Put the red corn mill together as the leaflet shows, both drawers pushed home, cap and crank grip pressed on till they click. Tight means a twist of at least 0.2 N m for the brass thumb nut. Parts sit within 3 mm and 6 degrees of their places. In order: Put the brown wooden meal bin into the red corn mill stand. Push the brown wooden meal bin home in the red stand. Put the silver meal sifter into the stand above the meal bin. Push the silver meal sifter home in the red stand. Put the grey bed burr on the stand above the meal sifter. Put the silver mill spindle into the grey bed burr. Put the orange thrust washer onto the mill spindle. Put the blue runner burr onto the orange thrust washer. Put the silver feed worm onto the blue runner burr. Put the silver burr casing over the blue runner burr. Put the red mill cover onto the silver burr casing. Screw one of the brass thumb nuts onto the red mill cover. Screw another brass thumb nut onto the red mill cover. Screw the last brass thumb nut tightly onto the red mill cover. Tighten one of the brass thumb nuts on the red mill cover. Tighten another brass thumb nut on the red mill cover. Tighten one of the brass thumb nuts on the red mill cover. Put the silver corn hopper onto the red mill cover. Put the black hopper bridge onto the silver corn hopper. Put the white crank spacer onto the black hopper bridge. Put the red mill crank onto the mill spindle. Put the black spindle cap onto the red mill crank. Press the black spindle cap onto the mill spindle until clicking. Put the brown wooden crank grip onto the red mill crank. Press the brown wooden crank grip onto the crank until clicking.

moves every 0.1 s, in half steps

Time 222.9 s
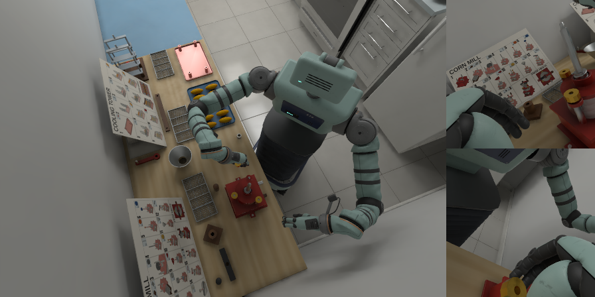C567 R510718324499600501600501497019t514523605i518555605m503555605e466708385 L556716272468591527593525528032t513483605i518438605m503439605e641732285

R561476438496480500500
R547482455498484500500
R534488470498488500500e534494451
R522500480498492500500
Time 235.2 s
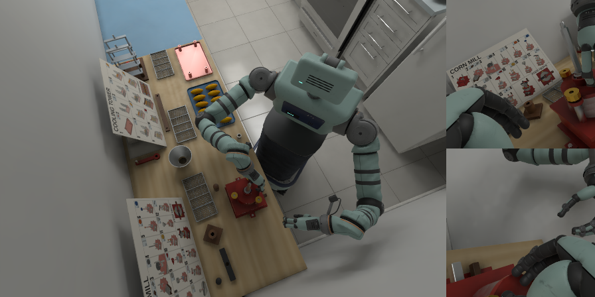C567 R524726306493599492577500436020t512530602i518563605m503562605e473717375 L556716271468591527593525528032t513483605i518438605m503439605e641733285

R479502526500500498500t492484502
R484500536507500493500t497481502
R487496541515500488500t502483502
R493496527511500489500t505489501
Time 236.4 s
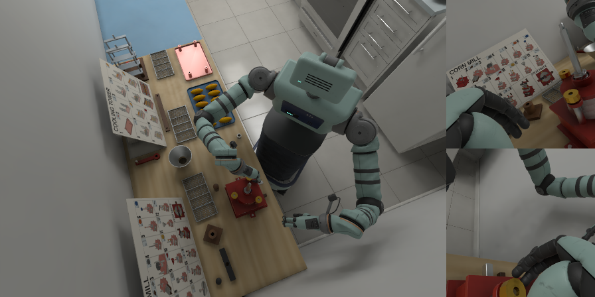C567 R520726313500600500597501474030t513518604i517561605m503561605e472716377 L556716272468591527593525528032t513483605i518438605m503439605e641733285

R502498500500406500500t500504500i500497500m500498500
R502496502500442500500t500499500i500500501m500500501
hold
R502496504500498500500i500501500
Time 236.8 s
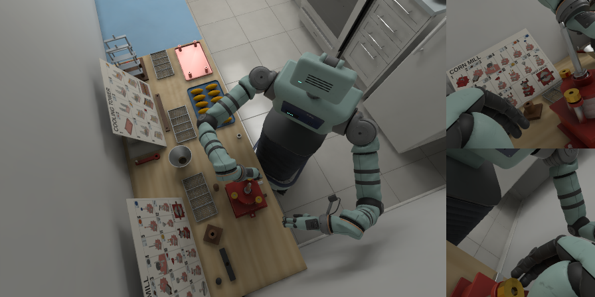C567 R521725313500600500600500510030t513518604i518560606m503561606e476712370 L556716272468591527593525528032t513483605i518438605m503439605e641733285

hold
Rt500503500i500495499m500496499
R500498502t500505500i500494500m500494499
Rm500494500
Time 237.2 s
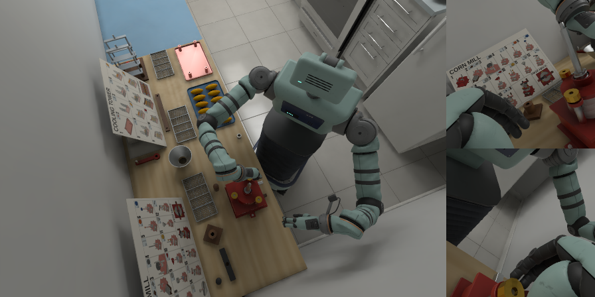C567 R521726313500600500600500510024t513520605i518556605m503557605e476712370 L556716272468591527593525528032t513483605i518438605m503439605e641733285

Rt500499500i500495500m500495500
Ri500498500m500495500
Ri500499500m500494500
Rt500503500i500498500m500499500
Rt501515497i500490497m501497498
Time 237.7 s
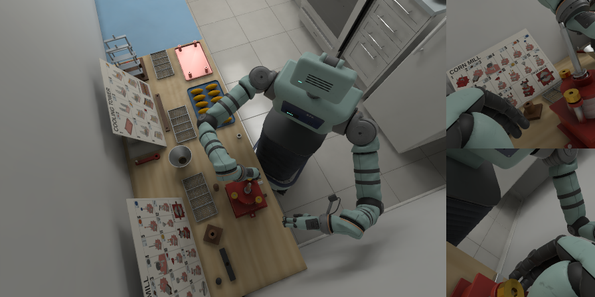C567 R521725313500600500600500509023t513518605i518555606m503552606e476712370 L556716272468591527593525528032t513483605i518438605m503439605e641733285

Rt502526492i499483494m501493496
Rt503528490i499482493m501491496
R500498504500508500500t501522493i499485495m500492497
R502498502500546500500t501521493i499485494
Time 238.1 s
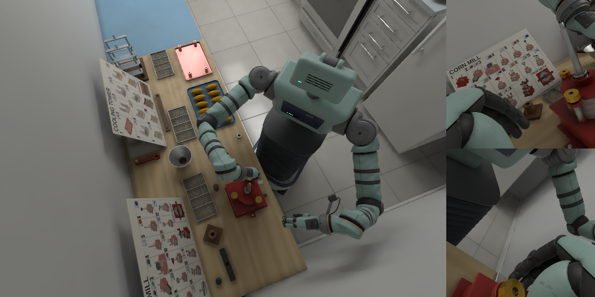C567 R521726313500600500600500507018t513522604i518553605m504553605e476712370 L556716272468591527593525528032t513483605i518438605m503439605e641733285

R500498502500586502500e475532542
R500498502500604502500t502523492
R498498502498604500500t503526490i500483493m501491496
R498496502498580498500t504529488i500481492m501490495
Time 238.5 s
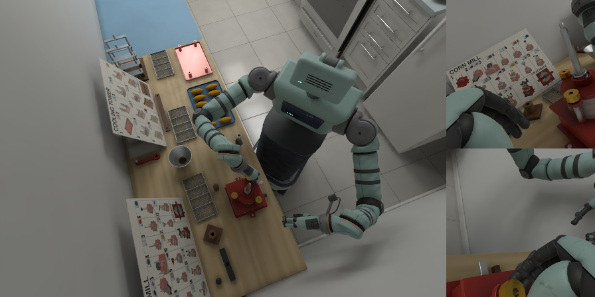C567 R521726313499600501580501439018t512522604i518553605m503553605e470716380 L556716272468591527593525528032t513483605i518438605m503439605e641733285

R500496502498556498500t504530488m501489495e490498517
R500496502500544500500t505529488m500488494
R500496502500540500500t505523492i497487495m500490496
R500498502500540500500t507522493
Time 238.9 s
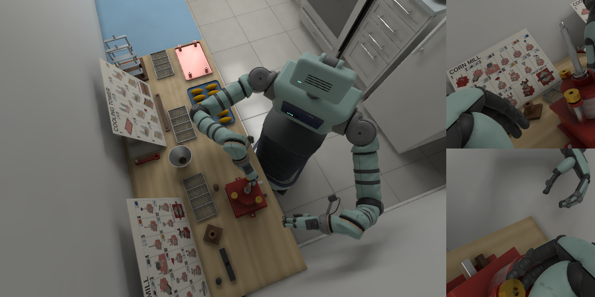C567 R521726313500600500552500414017t509523604i521551605m503553605e467714384 L556716272468591527593525528032t513483605i518438605m503439605e641733285

R500496502500538500500t508522492
R500496502500524500500t509525490i497484493m501489495
Rt510528489i497482492m501488495
Rt511529487i497481491m501488494
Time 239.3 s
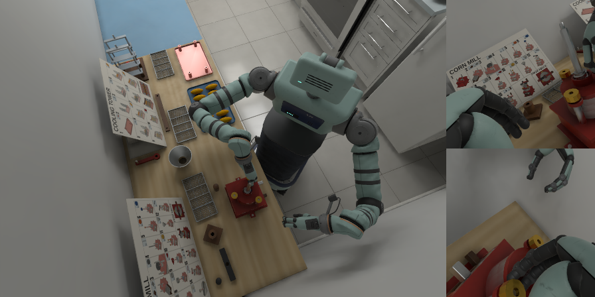C567 R521726313500600500535500406017t509523604i520551605m503553605e467711384 L556716272468591527593525528032t513483605i518438605m503439605e641733285

hold
hold
hold
hold
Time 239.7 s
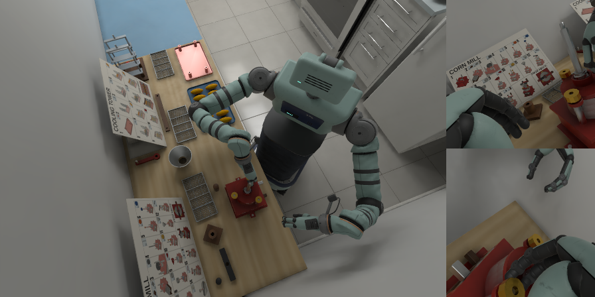C567 R520726313500600500535500406016t511523604i523551605m504553605e467711384 L556716272468591527593525528032t513483605i518438605m503439605e641733285

hold
Rt509526490i494481491m500489495
Rt504512497i496492497m500495498
Rt499500500i501500500m500501500
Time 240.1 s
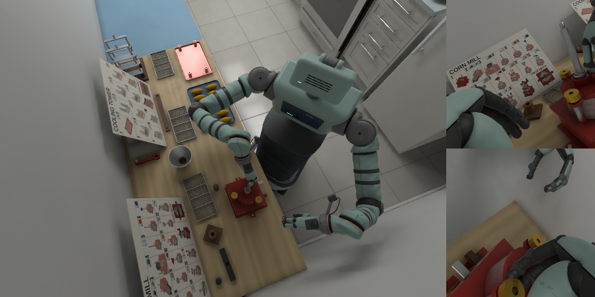C567 R521726313500600500535500406017t512522604i521551605m503553605e467711384 L556716272468591527593525528032t513483605i518438605m503439605e641733285

R502496504500494502500t499499500i501501500
R502498504500464502500t500499500i501501500m501502500
R502498502500432500500t500499500i501501500m500502500e513534487
R502496502500418498500t500497500i501503500m500503500
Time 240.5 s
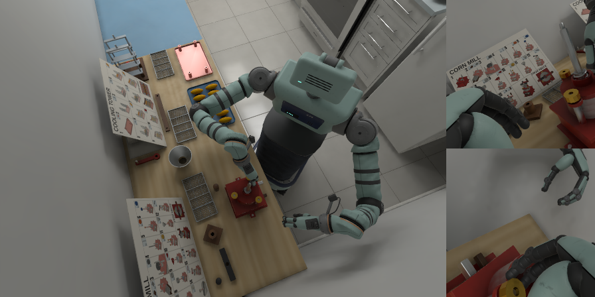C567 R521726313499600500559501419022t512520604i523553605m504556605e468714383 L556716272468591527593525528032t513483605i518438605m503439605e641733285

R502498502500416498500t500494500i499508500m500506500
R500498502500416500500t501495500e525508460
R500498502500416502500t501498500i497506500m500504500
R502496502500414500500i497503500
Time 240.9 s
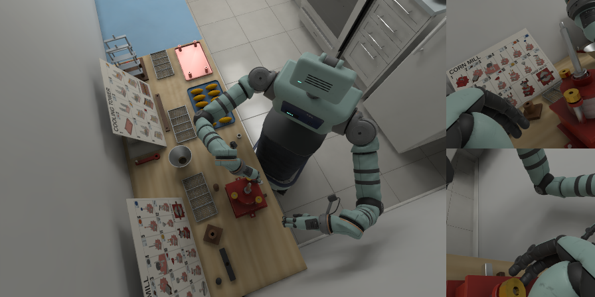C567 R521726313500600500596500472033t512515604i522561605m504561605e473716376 L556716272468591527593525528032t513483605i518438605m503439605e641733285

R502496502500420500500t501501500i497501500
R502496502500452500500i497500500
hold
Ri499500500
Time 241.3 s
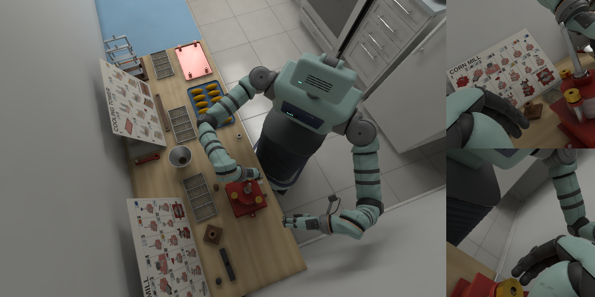C567 R521726313500600501600500510033t513516604i518562605m504562605e476711370 L556716272468591527593525528032t513483605i518438605m503439605e641733285

hold
R500498504t500502500i500497500m500497500
Rt500505500i500495500m500495500
Ri500495500
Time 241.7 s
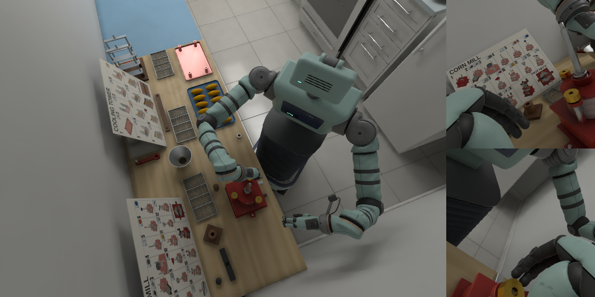C567 R521726313500600501600500509029t513518604i518560605m504560605e476711370 L556716272468591527593525528032t513483605i518438605m503439605e641733285

Rt500504500i500495500m500495500
Rt500499500i500495500m500495500
Ri500495500m500495500
Ri500495500m500495500
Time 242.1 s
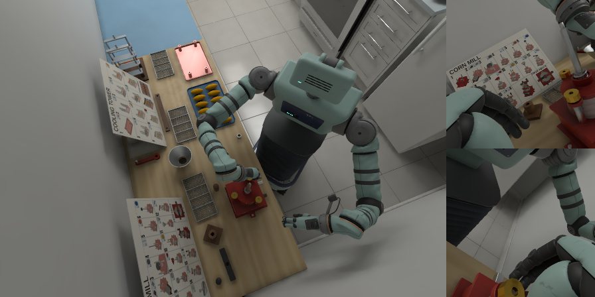C567 R521726313500600501600500509023t513518604i518554606m504554605e476711370 L556716272468591527593525528032t513483605i518438605m503439605e641733285

Ri500500499m500495500
Rt500501500i500499500m500499500
Rt501513497i500491497m500497498
Rt502522494i499485495m500494496
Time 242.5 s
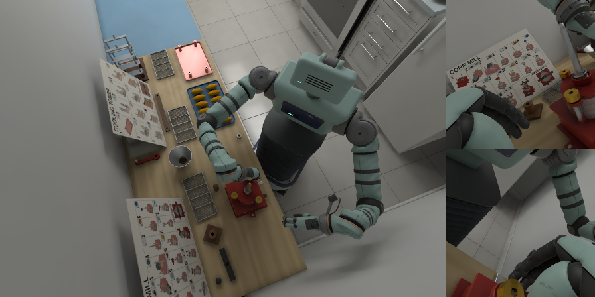C567 R521726313500600501600500509019t513520604i518552605m504551605e476712370 L556716272468591527593525528032t513483605i518438605m503439605e641733285

Rt502523493i499484494m500492496
R500496502498502500500i499484494
R500496502498518500500
R500496502500534500500
R500496502500542500500
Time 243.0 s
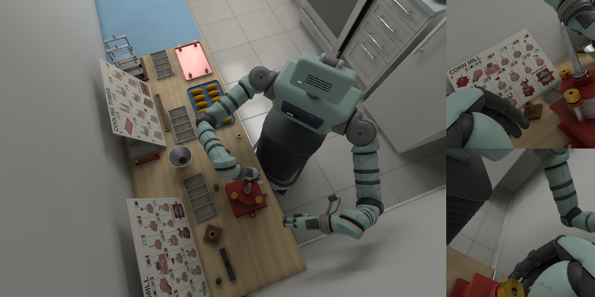C567 R521726313500600500600500496018t512521604i518552605m504551605e475713372 L556716272468591527593525528032t513483605i518438605m503439605e641733285

R500496504500542500500e490518519
R500496504500542500500
R500496502500542500500t505524492i499482493m500492497
R500496502500542500500t506527490i498480492m500491496
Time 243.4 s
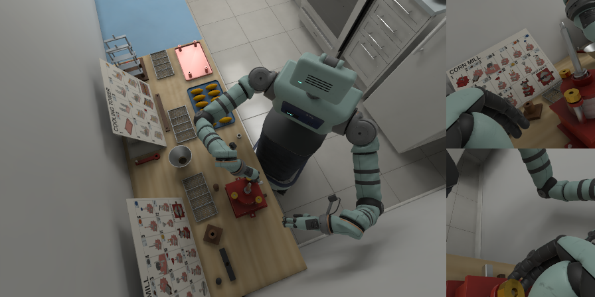C567 R521726313500600501593500464018t511521604i519551605m503551605e472716377 L556716272468591527593525528032t513483605i518438605m503439605e641733285

R500496504500544500500t505522493i498485494m500493497
R500496504498544500500t505524492i499482493m501492497
R500498502498542500500t504523492i502482493m501493497
R500498504500542500500t504526491i500481492m501492497e495500511
